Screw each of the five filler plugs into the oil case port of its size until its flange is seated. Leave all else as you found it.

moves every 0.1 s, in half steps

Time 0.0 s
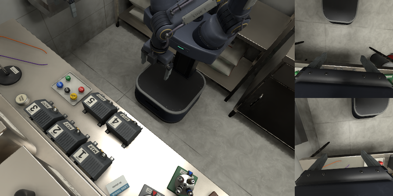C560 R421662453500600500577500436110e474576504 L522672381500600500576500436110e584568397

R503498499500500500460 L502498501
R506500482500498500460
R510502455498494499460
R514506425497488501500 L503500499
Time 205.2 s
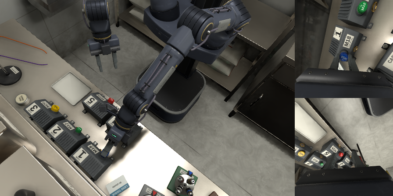C560 R475671379512593465594501534050e455605476 L477692298455571446532569565027e548609380

L499502497450578443500
L499502497446584438500
L499502497449582437500
L499502497449582437500
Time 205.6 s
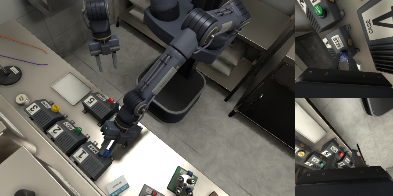C560 R475671379512593466594501534050e455606476 L477692298455571446583556505027e551609377

L499502497447584436500
L499502497449582437500
L499502497447584436500
L499502497447584436500
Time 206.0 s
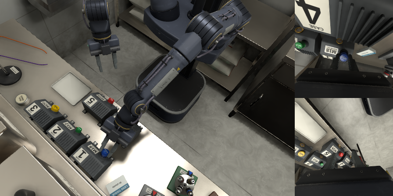C560 R475671379512593466594501534050e455606476 L477692298455571446580505440027e555610374

L499502497447584436500
L499502497449582437500
L499502497447584436500
L501502498447584436500
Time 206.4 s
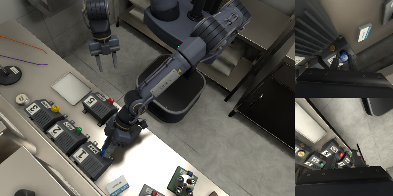C560 R475671379512593466594501534050e455606476 L477692298455571446522450416027e558611371

L501502498449582437500
L501502498447584436500
L501502498447584436500
L501502498447582436500
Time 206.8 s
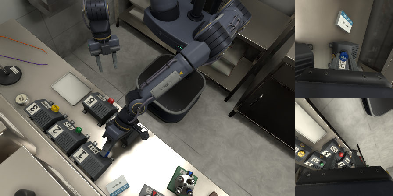C560 R475671379512593466594501534050e455606476 L477692299455571446450429450027e561613368

L501500498447584436500
L501500498447584436500
L501498498447582436500
L503498499447582436500
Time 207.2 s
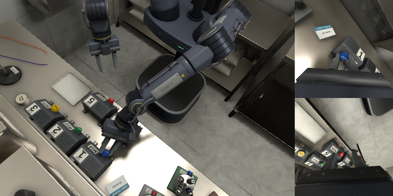C560 R475671379512593466594501534050e455606476 L477692299455571446411457519027e564615365

L503496499447582436500
L502496501447582436500
L502496501446584435500
L503494502448580439500e509514489
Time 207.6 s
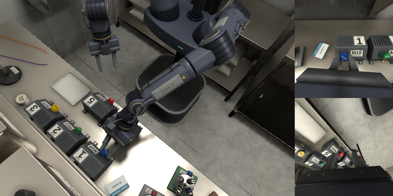C560 R475671379512593466594501534050e455605476 L477693298455571446434514574027e566616364

L503494502464556458500
L503494502485522482500
hold
hold
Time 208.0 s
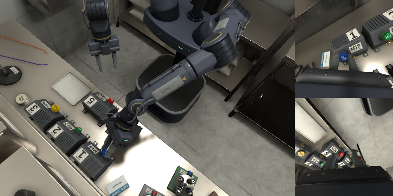C560 R475671379512593466594501534050e455606476 L477693298455571446460538583027e567617363

L502494504500498500510
hold
hold
hold
L502498504502498501500
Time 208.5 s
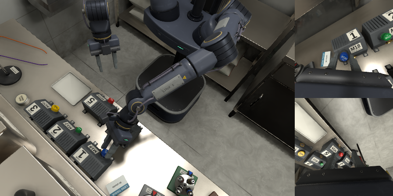C560 R475671379512593466594501534050e455605476 L477692299455571446459538583037e567616363

L502502501519472523500
L501502498539438549500
L500500500551418563500
L501498503554414565500
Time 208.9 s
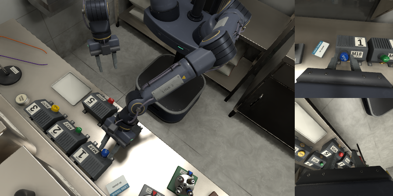C560 R475671379512593466594501534050e455606476 L477692298455571446420495560037e566616364

L502498501554414565500
L502498501555412568500
L502500501554414565500
L501498503554414565500
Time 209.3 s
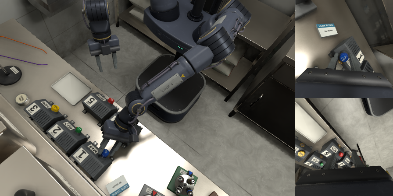C560 R475671379512593466594501534050e455606476 L477692298455571446420441490037e564614365

L501498503554414565500e490500506
L502498501554414565500
L503500502554414565500
L501498503554414565500
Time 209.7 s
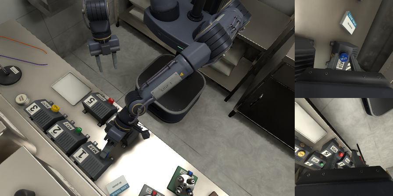C560 R475671379512593466594501534050e455606476 L477693298455571446479433429037e562613367

L501498503554414565500
L501498503553412567500
L503500502553412567500
L502498501554414565500
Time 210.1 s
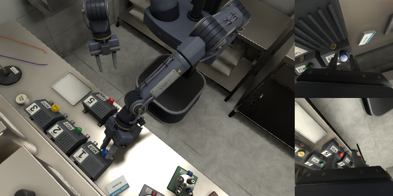C560 R475671379512593466594501534050e455606476 L477693298455571446556475421037e557611371

L502498501554416565500
L501498503553414567500
L503498502554414565500
L503498502554414565500
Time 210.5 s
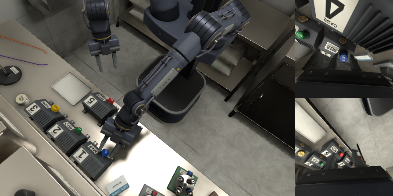C560 R475671379512593466594501534050e455606476 L477692298455571446589536473037e554610375

L502498501555414568500
L501498503553418564464
L502498501536442542500
L502498501515474518500
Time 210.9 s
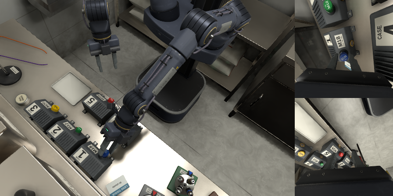C560 R475671379512593466594501534050e455606476 L477692298455571446569566531037e550609378

hold
L502498501
hold
L502498501498504499500
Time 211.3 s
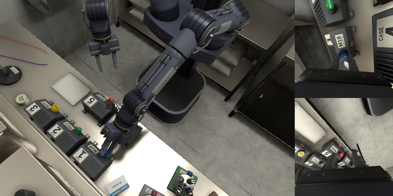C560 R475671379512593466594501534050e455606476 L477692298455571446568566531027e550610378

L502498501483530478500
L502498501460562453500
L503498502448582439500
L503498502446586435500
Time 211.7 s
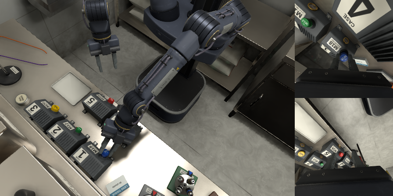C560 R475672379512593466594500534050e455606476 L477692298455571446589539477027e552610376

L503500502447584436500e524510475
L503500502447586433500
L503500502447586433500
L503500502447586433500
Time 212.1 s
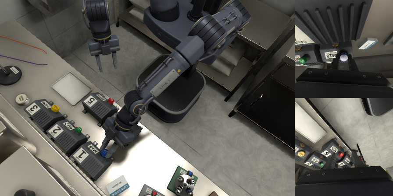C560 R475671379512593466594500534050e455606476 L477692298455571446560479423027e557611372

L503500502448586434500
L503500502447586433500
L503500502447586433500
L504498500447586433500
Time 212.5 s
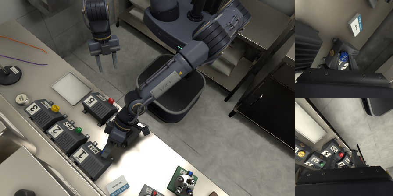C560 R475671379512593466594501534050e455606476 L477693298455571446485434427027e560612369

L504498500447586433500
L504498500447586433500
L504498500447586433500
L504498500447586433500
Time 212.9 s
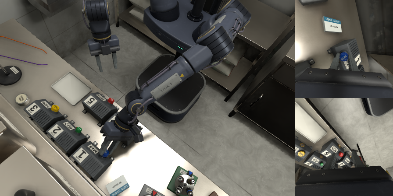C560 R475671379512593466594500534050e455606476 L477693298455571446422439486027e563614366

L504498500446584435500
L503498499446584435500
L503498499447584433500
L503498499445586432500
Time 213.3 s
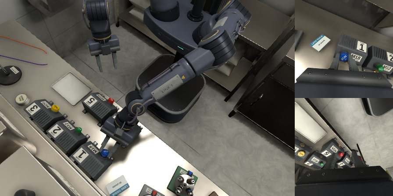C560 R475671379512593466594501534050e455606476 L477693298455571446417489555027e565616364

L503498499445588432500
L503496499446584435500
L502496501464558455500
L502496501485522482500
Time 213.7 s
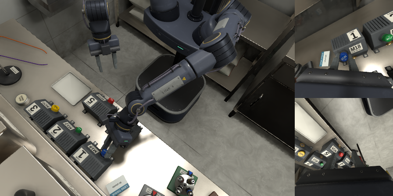C560 R475671379512593466594500534050e455606476 L477693298455571446458537583027e567617363

hold
L502496501500500500500
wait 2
L502496501500500500510
hold
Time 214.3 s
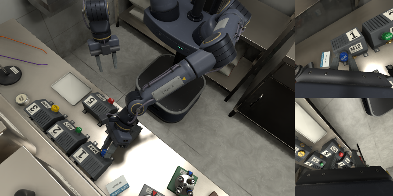C560 R475671379512593466594501534050e455606476 L477693298455571446459537583027e567617363

hold
hold
hold
hold
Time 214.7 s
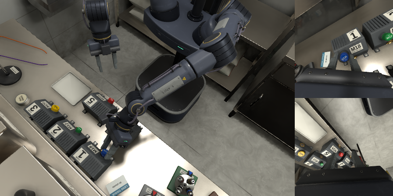C560 R475671379512593466594501534050e455606476 L477692298455571446459537583037e567617363

L501500503501498503500
L501500503517470522500
L501498503540438547500e497504501
L501498503553418564500
